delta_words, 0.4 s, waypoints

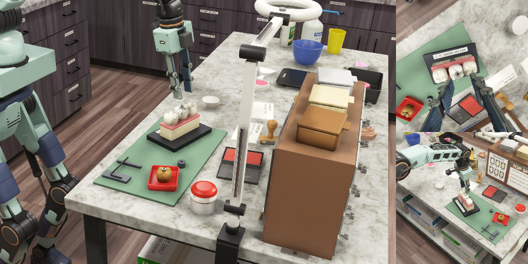R -14 542 1234, 19 98 1, 59 -12 80, 38. Base. Camera 701, 3 48 88, 100 -5 0

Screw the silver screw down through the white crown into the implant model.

R right 2 down 2 away 7 tipnear 18 ccw 45 tipleft 9 close 6 B500500500
